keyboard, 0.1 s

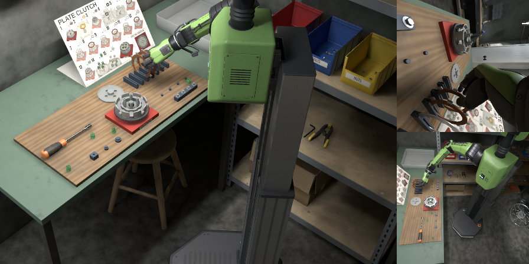R -157 1353 1834, -61 67 43, -58 -1 -82, 13, tips 15 33 125, 23 61 125, 6 61 125, -10 40 66. Base. Camera 2317, 3 69 73, 100 -4 0

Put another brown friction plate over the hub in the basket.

> a1 f1 w1 x1
